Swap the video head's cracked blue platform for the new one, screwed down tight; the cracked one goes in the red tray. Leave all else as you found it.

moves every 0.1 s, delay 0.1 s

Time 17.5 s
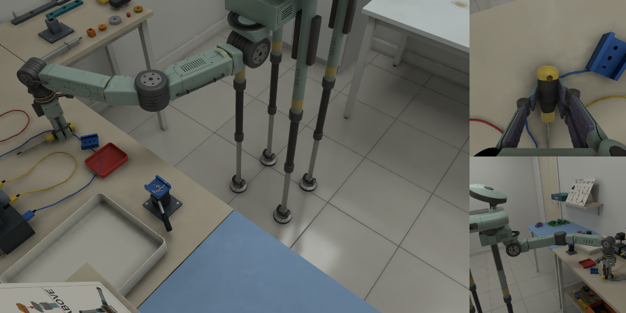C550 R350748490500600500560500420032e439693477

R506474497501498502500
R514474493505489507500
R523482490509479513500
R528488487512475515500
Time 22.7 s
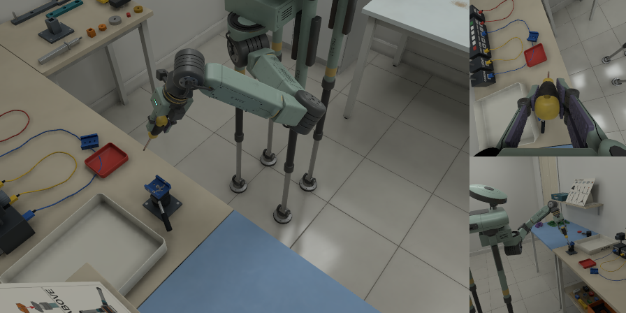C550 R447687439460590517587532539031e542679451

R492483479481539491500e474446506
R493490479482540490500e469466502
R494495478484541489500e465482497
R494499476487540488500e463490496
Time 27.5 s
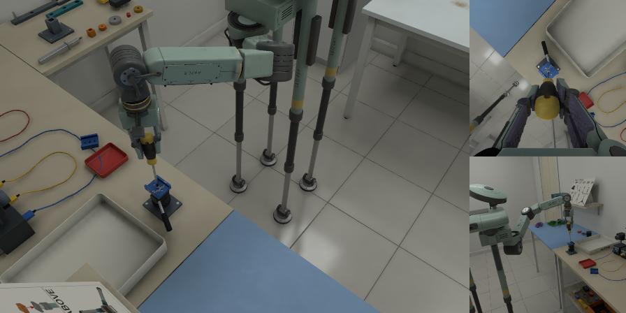C550 R445688417500600499407500464031e523652455

R499503501501465500500
R499503501500485500500
hold
hold
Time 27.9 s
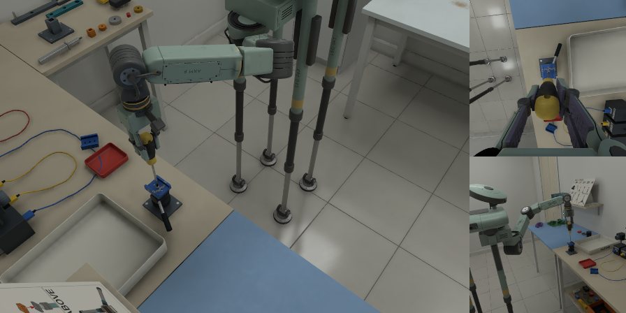C550 R445688418500600499429499429031e523650456

R500498499
R500494499501504500500
R500493499501523500500
R501496499500545500500
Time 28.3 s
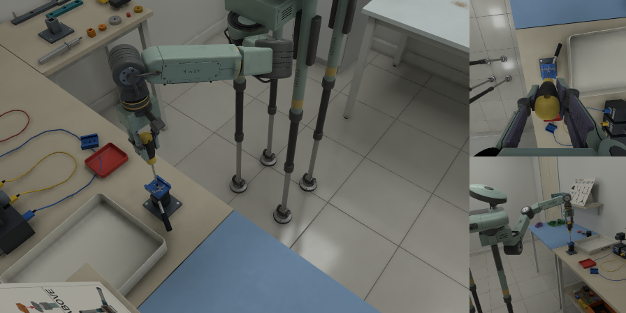C550 R445686417500600500425500433031e523650456

R501500498500556500500
R500501498500559500500
R500500499500559500500
R500500499500560500500
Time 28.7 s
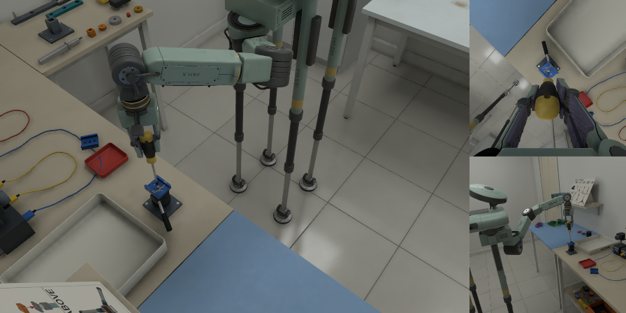C550 R445686417500600500400500507031e522656453

R500500499500559500500
R499501498500559500500
R499500499500558500500e498504498
R499500499500558500500
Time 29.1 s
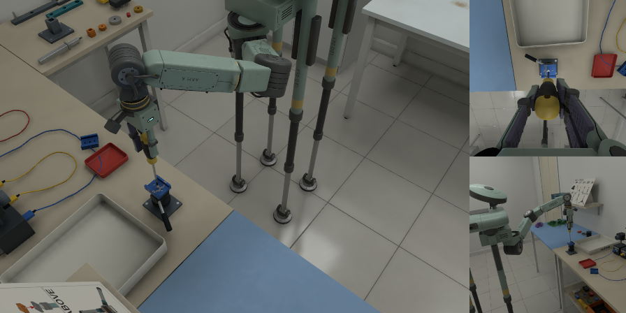C550 R445686416500600500449500586031e521660451

R499499500500558500500
R498500500500560500500e499498501
R498501500500559500500
R499500500500559500500e498502499
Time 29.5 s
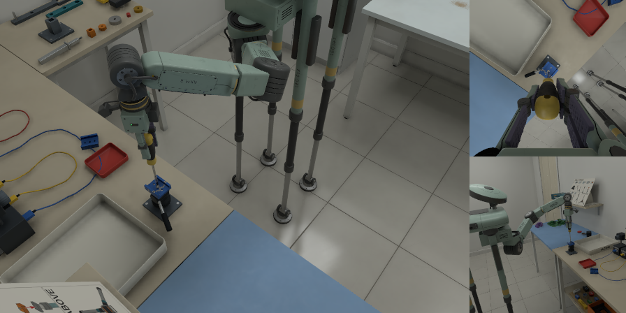C550 R444686416500600500522500598031e520660450

R499500500500558500500e500497501
R498500501500559500500
R499499502500560500500
R499500502500559500500e501499501
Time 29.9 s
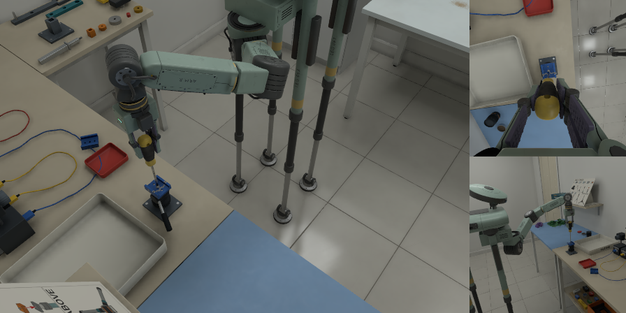C550 R444686416500600500588500548031e520661450

R499501501500559500500e502496502
R500500502500559500500
R501500502500559500500e501500500
R501501501500554500500e502497502
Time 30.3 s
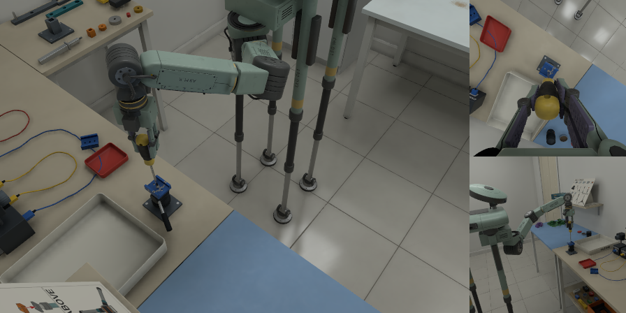C550 R444686417500600500589500455031e520661450

R501503501500535500500
R500507501500510500500
R500506499500479500500
R499503499500455500500
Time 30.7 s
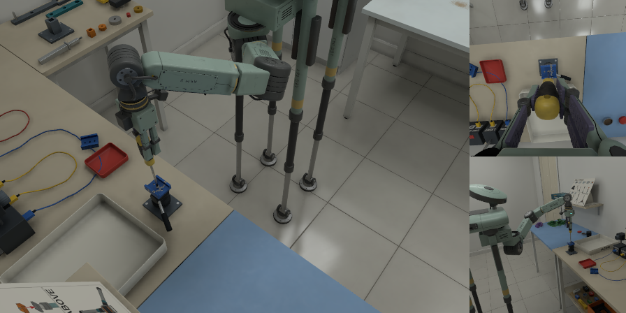C550 R444688417500600499580500440031e521660451

R499503498501443500500
R500503498501440500500
R501503498500439500500
R501503498500439500500e502493503
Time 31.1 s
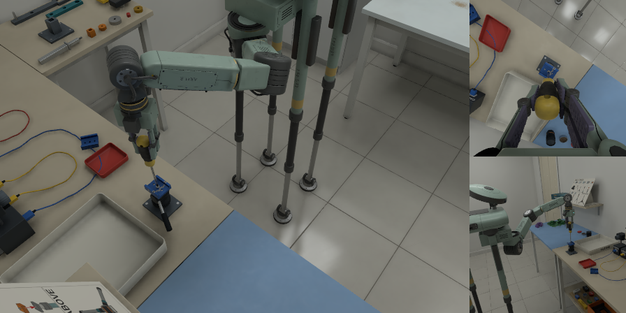C550 R444688417500600500600500507031e522656453

R500503498501439500500
R501503498501439500500
R501503499500440500500
R501503500500440500500e502495503
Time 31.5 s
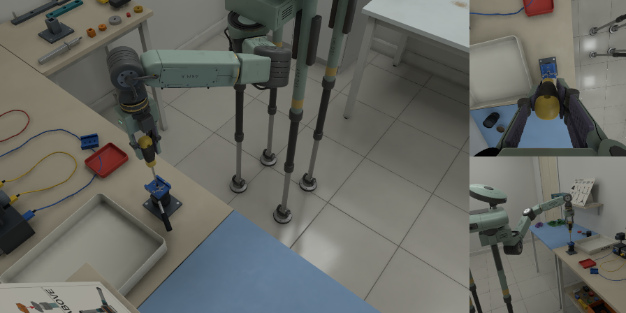C550 R444687416500600500551501586031e522652455

R501503500501439500500
R502503500501440500500e501501500
R502503500501440500500e502502499
R501503500501440500500e501504498
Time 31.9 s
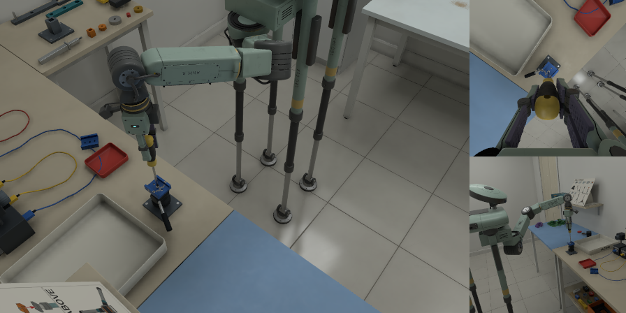C550 R445687416500600499478501598031e523651455

R501503501501440500500e501502499
R501503502500439500500e502499501
R501503502500439500500e502501499
R500503501501440500500
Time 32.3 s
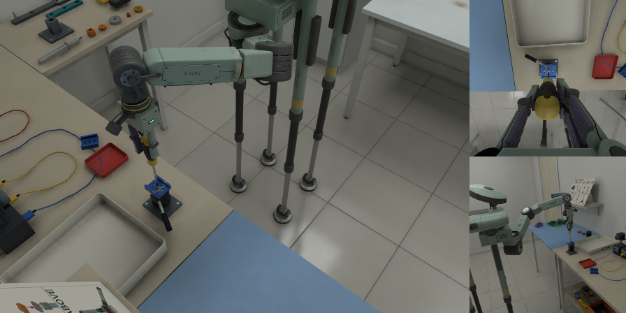C550 R445687417500600499412500547031e524651455

R500503501501440500500e500499500
R499503501501440500500e500505498
R499503501500441500500e500503498
R499503501501444500500e500505497
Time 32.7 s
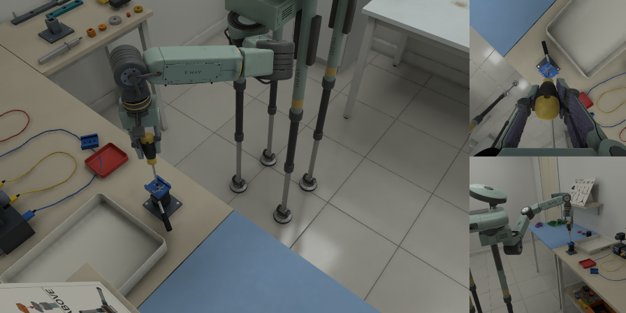C550 R445687417500600500406500465031e523651455

R499503501500463500500
hold
R500503500501497500500
hold
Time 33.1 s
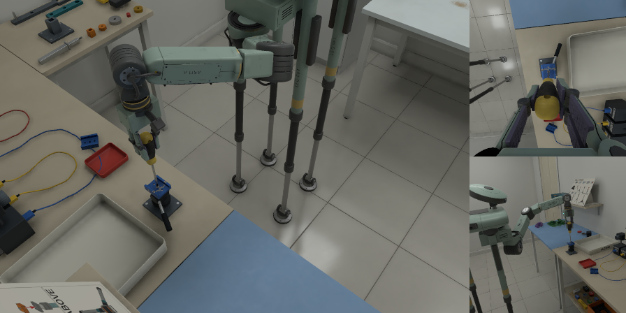C550 R445687418500600499429499430031e523652455

R500502500
R499498500
R499494500500503500500
R500493500500523500500
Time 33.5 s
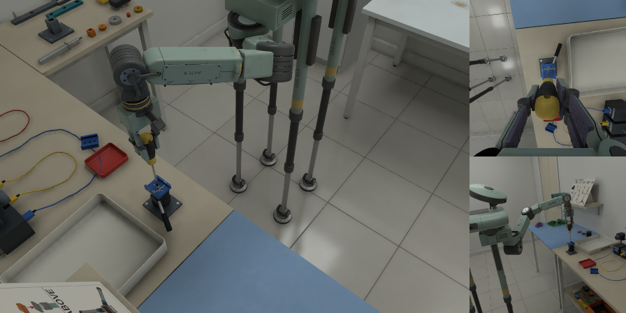C550 R445687417500600500429500430031e523651455

R501496499500545500500
R501500498500556500500
R501501498500559500500
R500500498500559500500
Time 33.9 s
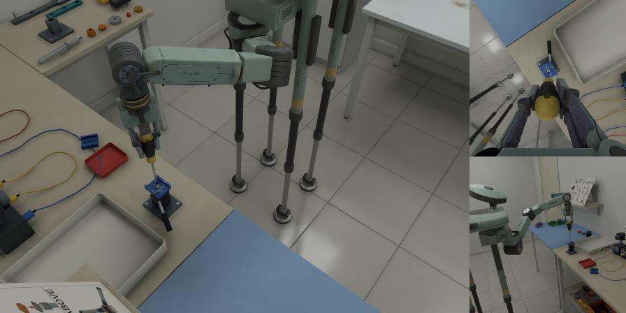C550 R445686417500600500400500497031e522656453

R500500499500559500500
R499501499500559500500
R499500499500559500500e497504498
R499500499500558500500
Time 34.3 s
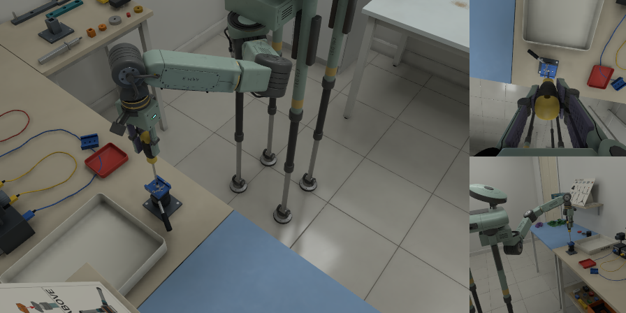C550 R445686417500600500425500566031e521660451

R499500499500559500500
R499500499500558500500e499497501
R498500499500559500500
R498499500499560500500
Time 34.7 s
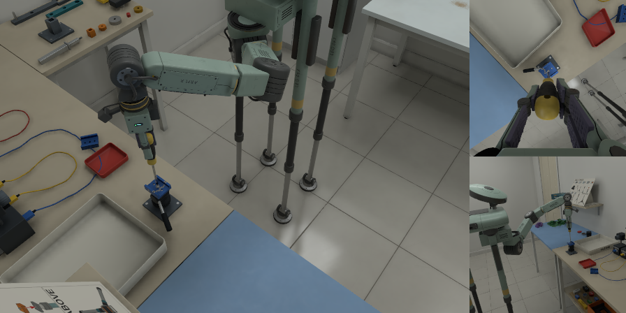C550 R445686416500600500500500600031e520660450

R498501501500559500500e500499501
R499501501500559500500
R499499501500559500500e499501500
R499500501500560500500e500497501
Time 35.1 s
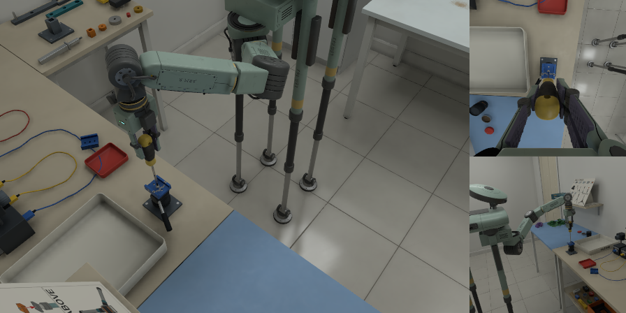C550 R444686416500600500576500565031e520661450

R499500501500558500500
R500499502500559500500e500502499
R500500502500560500500e501498501
R500500502500560500500
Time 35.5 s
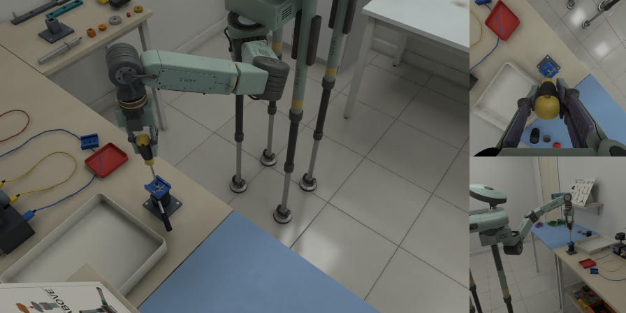C550 R444686417500600500599500486031e520660451

R501501501500554500500
R501505501500535500500
R500507500500510500500
R500505500500479500500e502495502
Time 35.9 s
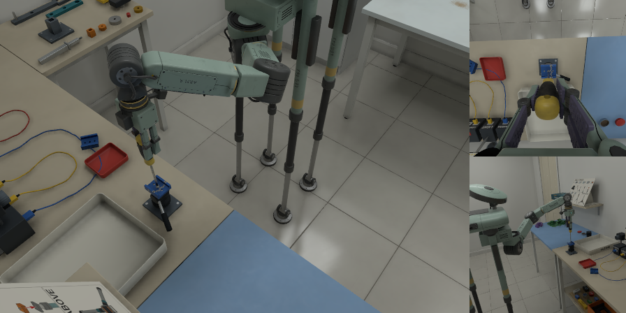C550 R444687417500600500572500431031e520663449

R499503499500454500500
R499503498501442500500
R500503498501440500500
R500503498501441500500
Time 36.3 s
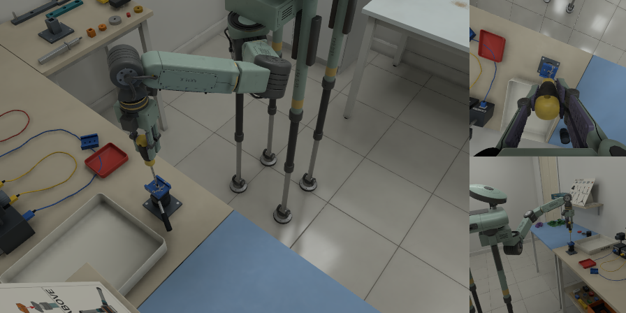C550 R444687417500600500600500497031e521658452

R501503498501440500500
R501503499501440500500e502494503
R501503499500441500500
R501503499501440500500
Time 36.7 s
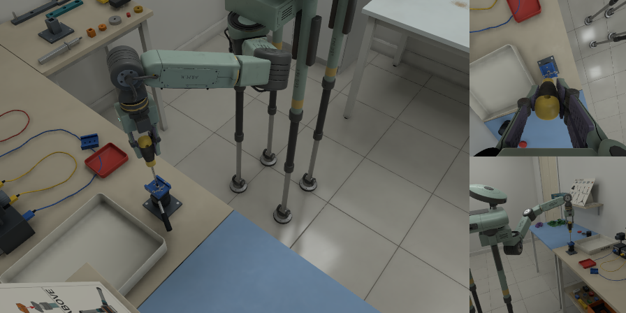C550 R444687416500600499576501565031e522654453

R501503499501439500500
R501503500501439500500e502495503
R502503500501439500500e502498501
R502503500501439500500e502503498
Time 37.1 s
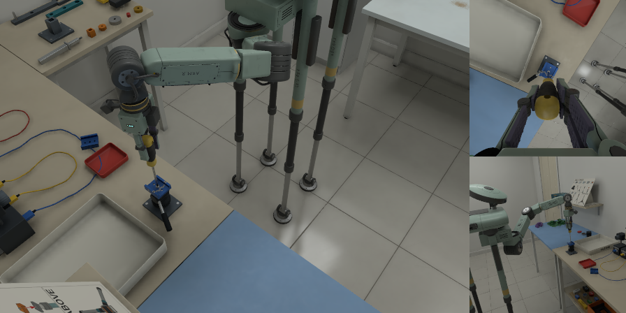C550 R445687416500600499500501600031e522651455

R502503500501439500500e502502499
R501503501501440500500e501501500
R501503502500440500500e502501500
R500503502500440500500e502502499
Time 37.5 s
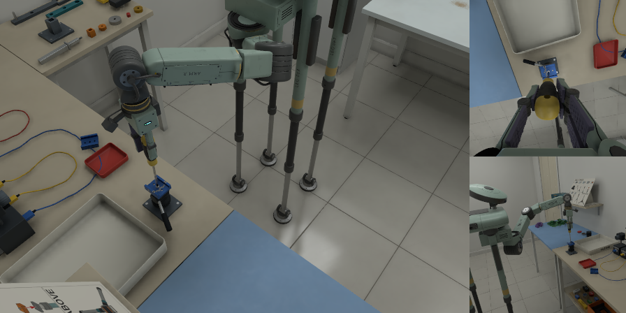C550 R445687416500600500424500566031e523652455

R500503501501439500500e501502499
R500503501501440500500
R500503501501440500500e501499501
R499503502500440500500e501505497
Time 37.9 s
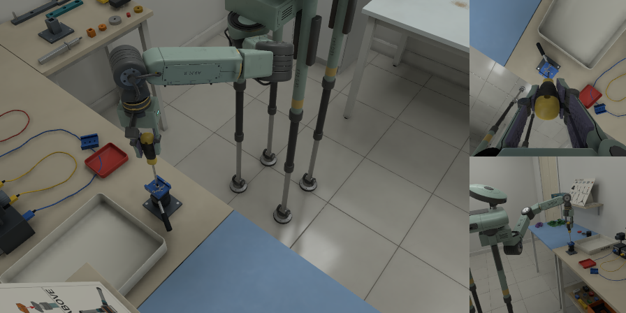C550 R445687417500600500401500485031e523651456

R499503501500444500500
R499503500501463500500
R500503500501485500500
hold
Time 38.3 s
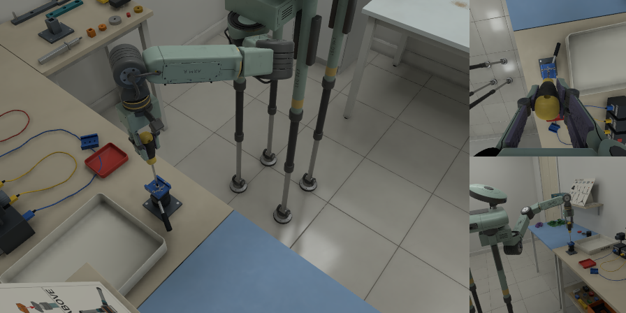C550 R445687418500600500429500429031e523650456

hold
R500498500
R500494499501503500500
R500493499500523500500
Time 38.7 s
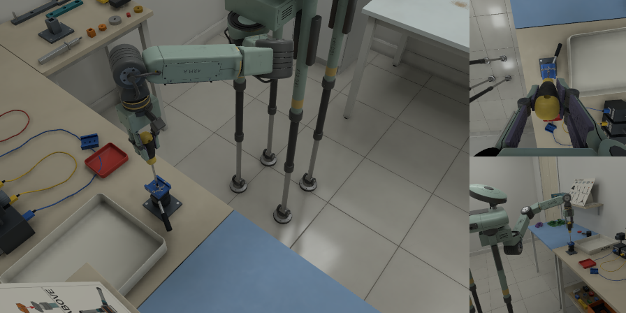C550 R445686417500600500426500433031e523650456

R500497499500545500500
R501500499500556500500
R500500498500559500500
R501500498500559500500
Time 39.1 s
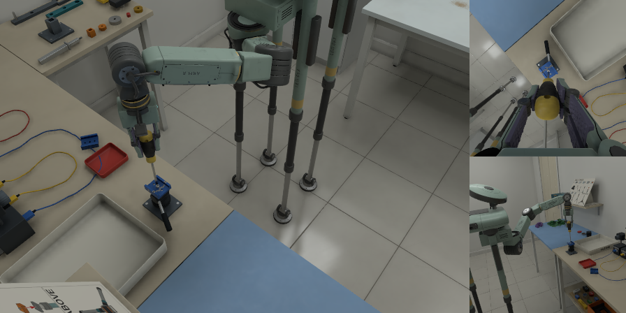C550 R445685417500600500400500496031e522655453

R500500499500559500500
R499501499500559500500
R499500499499560500500
R499500499500559500500e498505498
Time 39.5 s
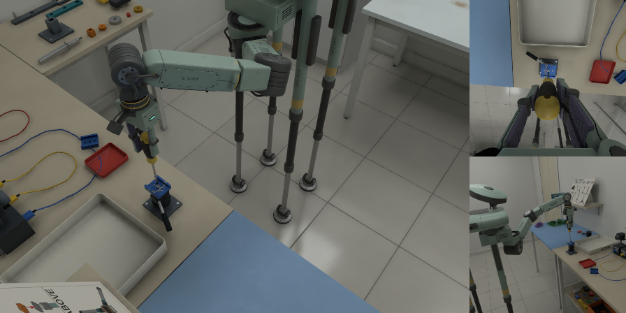C550 R445686416500600500432500574031e521660451

R499500499500558500500e498501499
R499500499500559500500
R498500500500560500500e499499501
R498500500500559500500
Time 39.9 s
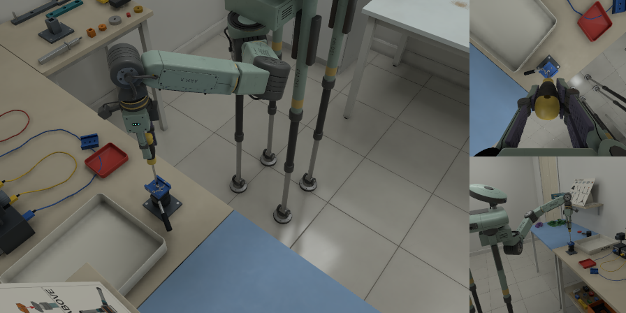C550 R444686416500600500511500599031e520660450

R499499500500559500500e498502499
R499500501500559500500e501497501
R499501501500558500500
R499500502500559500500
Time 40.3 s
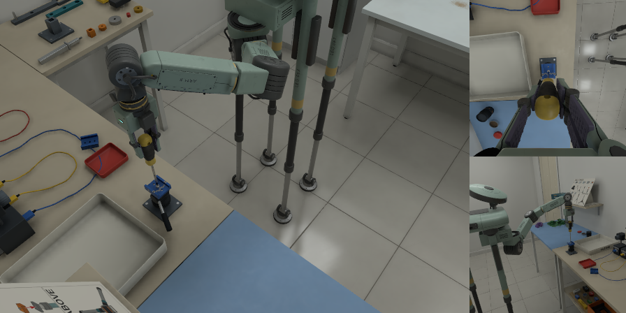C550 R444686416500600500582500557031e520660450

R499500501500559500500e500499501
R499500501500560500500e500495502
R500499502500560500500
R500500502500559500500e502499501
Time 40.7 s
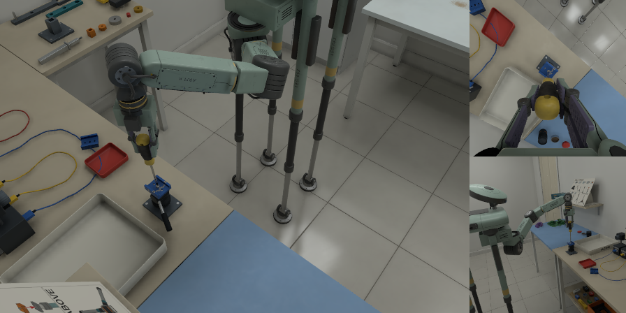C550 R444686417500600500597500476031e520661450

R500502501500555500500
R501504501500536500500
R501507501500510500500
R500506499500479500500e503495502
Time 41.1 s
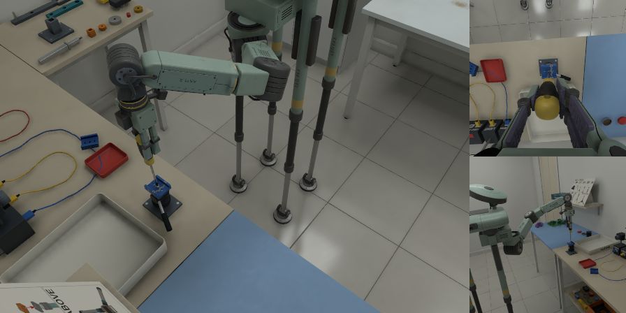C550 R444687417500600500572500431031e521662450

R499503499500454500500
R499503498501443500500
R500503498501440500500
R501503498500441500500e502494503
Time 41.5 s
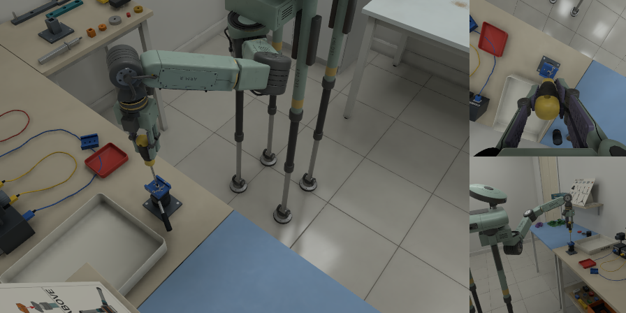C550 R444687417500600500600500496031e521657452

R501503499500439500500
R501503498501440500500
R501503498501439500500
R501503499501439500500
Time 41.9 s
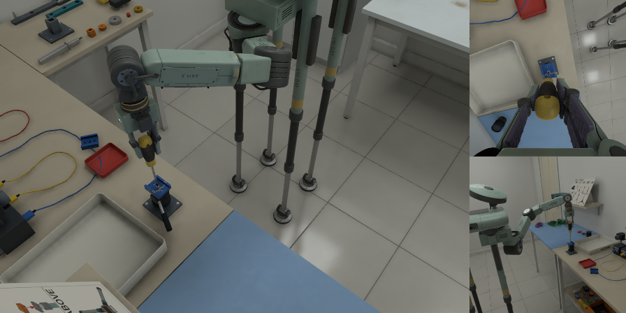C550 R444687416500600500567500574031e522653454

R501503500500441500500e501497502
R501503500500441500500
R501503500501440500500e501503498
R502503500501439500500
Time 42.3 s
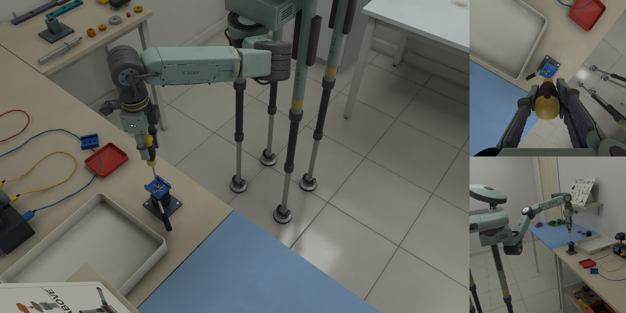C550 R445687416500600499489501599031e522651455

R502503500501440500500e502503499
R502503501501440500500e502503499
R501503501501440500500e501500500
R500503502501439500500e501500500
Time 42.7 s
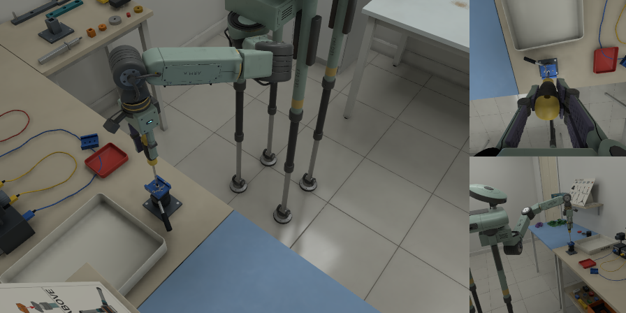C550 R445687417500600500418500557031e523651455

R500503502500439500500e501500500
R500503502501440500500e500500500
R500503501501440500500e500503498
R499503501501439500500e500502499
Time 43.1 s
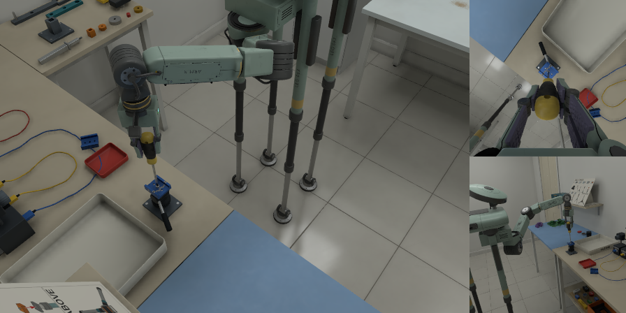C550 R445687417500600499403500475031e524651456

R499503501501443500500e499504497
R499503501501463500500
hold
hold
